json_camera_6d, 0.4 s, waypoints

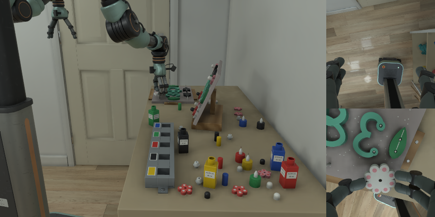R -16 -72 1351, 2 95 30, 33 28 -90, 46, tips 0 -33 130, 12 30 131, -12 30 131. L -543 -392 1520, 0 94 33, 97 8 -23, 126, tips 0 75 145, 12 -74 147, -12 -74 147. Base. Camera 420, 0 -94 -33
{"right": {"position": [-0.016, -0.072, 1.351], "rotation": [0.942, -0.119, 0.312, 0.334, 0.280, -0.900], "gripper": 0.046, "thumb": [0.000, -0.033, 0.130], "index": [0.012, 0.030, 0.131], "middle": [-0.012, 0.030, 0.131]}, "left": {"position": [-0.543, -0.392, 1.520], "rotation": [0.245, -0.321, 0.915, 0.969, 0.079, -0.232], "gripper": 0.126, "thumb": [0.000, 0.075, 0.145], "index": [0.012, -0.074, 0.147], "middle": [-0.012, -0.074, 0.147]}, "base": [0.000, 0.000, 0.000]}

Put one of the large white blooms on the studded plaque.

{"right": {"position": [-0.016, -0.054, 1.357], "rotation": [0.942, -0.126, 0.310, 0.333, 0.277, -0.901], "gripper": 0.031, "thumb": [0.000, -0.028, 0.129], "index": [0.012, 0.027, 0.130], "middle": [-0.012, 0.027, 0.130]}, "left": {"position": [-0.543, -0.392, 1.520], "rotation": [0.245, -0.322, 0.915, 0.969, 0.078, -0.232], "gripper": 0.126, "thumb": [0.000, 0.075, 0.145], "index": [0.012, -0.074, 0.147], "middle": [-0.012, -0.074, 0.147]}, "base": [0.000, 0.000, 0.000]}
